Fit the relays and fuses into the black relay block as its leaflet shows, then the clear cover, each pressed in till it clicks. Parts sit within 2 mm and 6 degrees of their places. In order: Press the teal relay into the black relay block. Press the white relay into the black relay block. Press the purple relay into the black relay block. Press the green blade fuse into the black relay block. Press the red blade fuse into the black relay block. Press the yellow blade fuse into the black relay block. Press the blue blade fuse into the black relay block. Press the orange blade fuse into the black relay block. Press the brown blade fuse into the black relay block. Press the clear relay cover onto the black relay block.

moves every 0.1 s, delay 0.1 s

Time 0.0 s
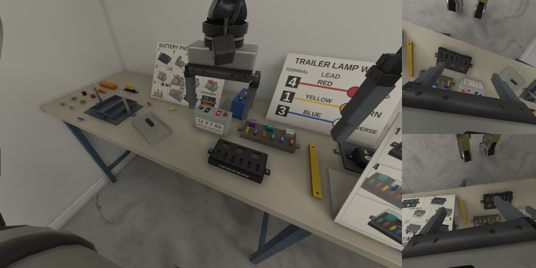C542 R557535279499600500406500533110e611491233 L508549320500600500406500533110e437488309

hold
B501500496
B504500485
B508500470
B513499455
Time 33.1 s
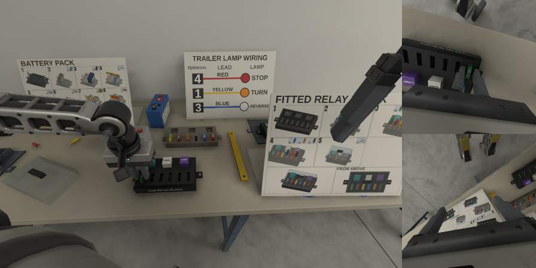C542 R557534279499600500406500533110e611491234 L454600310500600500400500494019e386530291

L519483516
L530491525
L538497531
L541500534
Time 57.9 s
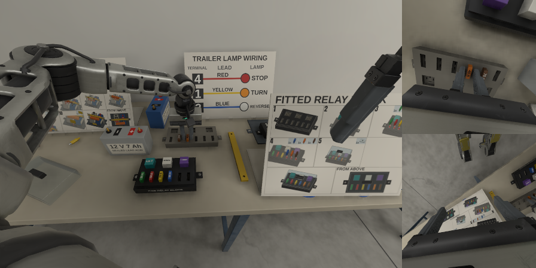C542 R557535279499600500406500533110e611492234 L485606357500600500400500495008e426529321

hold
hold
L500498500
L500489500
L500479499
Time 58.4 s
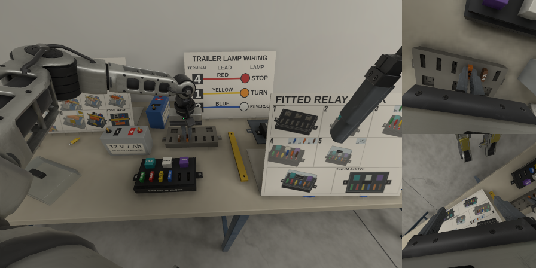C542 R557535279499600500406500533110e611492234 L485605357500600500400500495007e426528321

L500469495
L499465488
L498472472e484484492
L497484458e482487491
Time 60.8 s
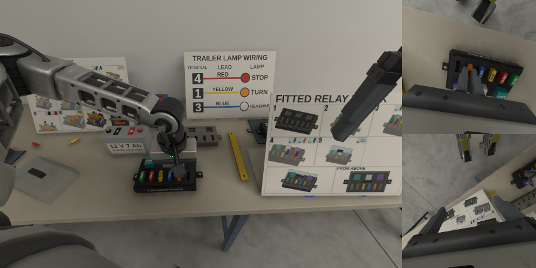C542 R557534280499600500406500533110e611491234 L482602312500600501400500495007e414524316

L500518500
L500513500
L499507500
L499499500
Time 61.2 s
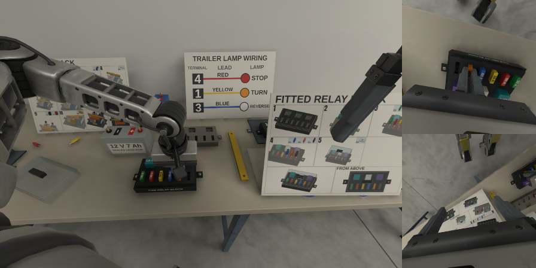C542 R557534280499600500406500533110e611492234 L482603312500600501400500495007e414524316

L500498500
hold
hold
hold
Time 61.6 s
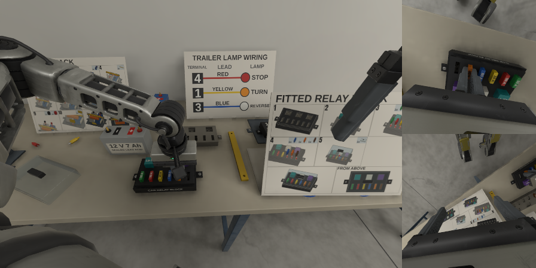C542 R557534279499600500406500533110e611491233 L482603312500600500400500495007e414524315

L500498500499500500512
hold
hold
L499499499500500500500
L500499500
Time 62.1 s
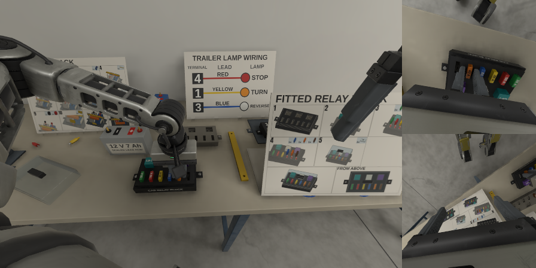C542 R557534279499600500406500533110e611491234 L482603312500600500400500495019e413524315

L500492500
L500484502
L499480509
L498481518
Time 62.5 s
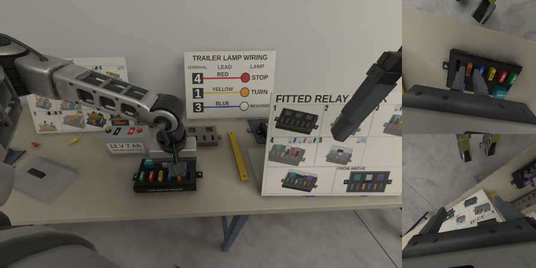C542 R557534279499600500406500533110e611491234 L482598313500600500400500495019e412522314

L496488532e497493497
L495496543
L495500548
L494501549
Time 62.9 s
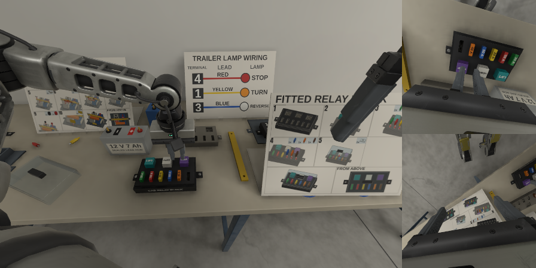C542 R557534279499600500406500533110e611491234 L480594328500600500400500495019e412521314

L494501549
L495501548
L495504543500500500500
L496508536e514502507
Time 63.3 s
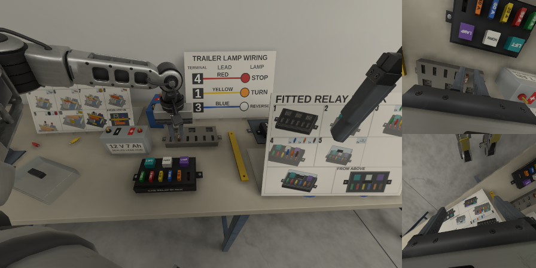C542 R557534279499600500406500533110e611491234 L477594348500600499400500495019e416523316

L498514522e510504505
L499516510
L500511502
hold
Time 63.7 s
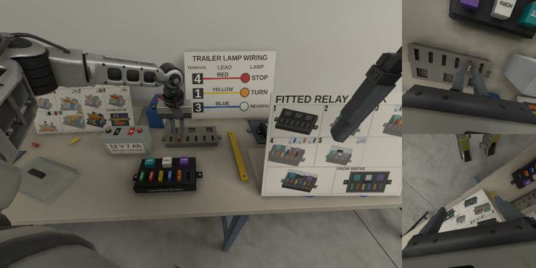C542 R557534279499600500406500533110e611491234 L476600356500600499400500495019e419525318

L500500499
hold
hold
hold
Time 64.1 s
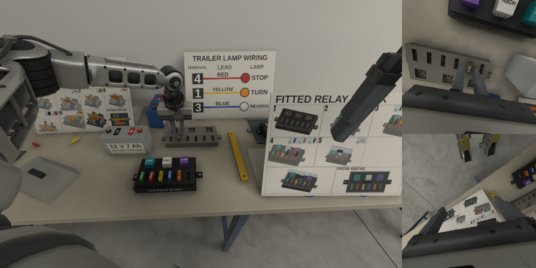C542 R557534279499600500406500533110e611491234 L476600356500600500400500495019e419525318

L500506500
L500511500
L500513500
L500511501
L500508500
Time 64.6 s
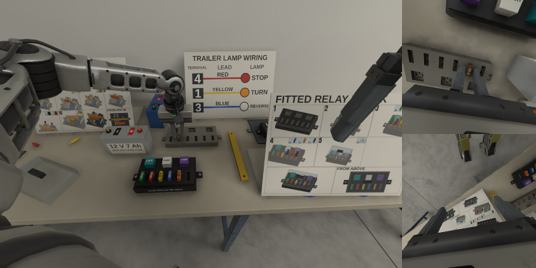C542 R557534279499600500406500533110e611491234 L476604356500600499400500495019e419527318

L500505500
hold
hold
L500500500500500500481
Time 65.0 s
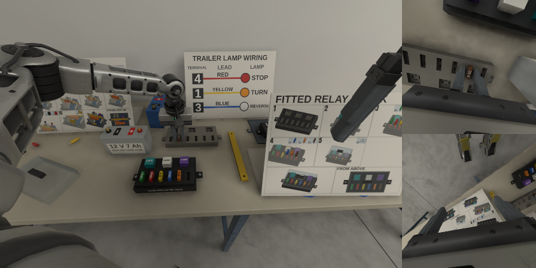C542 R557534279499600500406500533110e611491234 L476606356500600500400500495019e420528319

hold
hold
hold
L500498500
